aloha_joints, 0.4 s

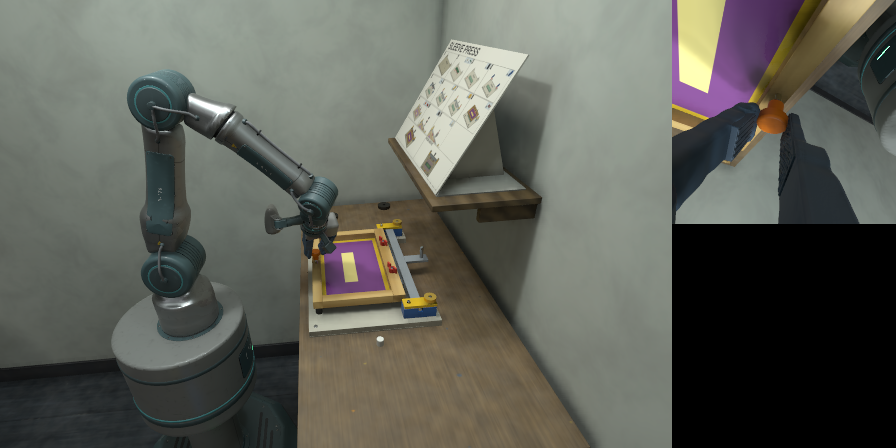R joints 5 5 129 32 62 -129, 369 85 900, -14 48 -87, -97 -25 2, 25. Torso joints 23. Base. Camera 404 -854 1491, 4 88 -48, 100 -7 -6
[0.093, 0.094, 2.250, 0.558, 1.077, -2.251, 0.28, 0.023, 0.000, 0.000, 0.000]

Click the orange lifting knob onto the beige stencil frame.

[0.089, 0.106, 2.260, 0.567, 1.056, -2.262, 0.16, 0.023, 0.000, 0.000, 0.000]
